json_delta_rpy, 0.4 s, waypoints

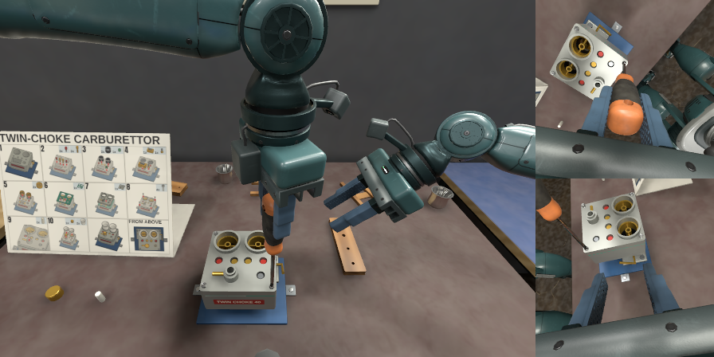R 415 -118 219, 1 72 -70, 100 0 1, 43. L 335 -10 291, 0 0 -100, -92 -40 0, 31. Base. Head 0 37. Camera 116 0 519, 80 0 -60, 0 -100 0

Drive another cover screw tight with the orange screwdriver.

{"right": {"position": {"x": 0.8, "y": 0.0, "z": 0.4}, "rotation": {"roll": -0.5, "pitch": 0.0, "yaw": 0.0}}, "left": {"position": {"x": 0.9, "y": -0.1, "z": -3.9}, "rotation": {"roll": -0.4, "pitch": -0.3, "yaw": -55.5}, "grip": 0.00}, "base": {"forward": 0.1, "left": -0.2, "turn_left": 0.0}, "head": {"pan": 0.2, "tilt": 0.1}}
